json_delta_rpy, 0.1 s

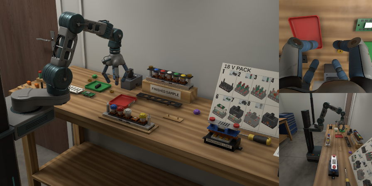R 527 -205 111, 0 0 -100, 71 70 -1, 60, tips 0 -39 157, 39 0 157, 0 40 157, -40 0 157. Base. Camera -1007 -1400 875, 76 51 -40, 56 -83 0

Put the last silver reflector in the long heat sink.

{"arm": {"position": {"x": 15.5, "y": 17.2, "z": 0.1}}}
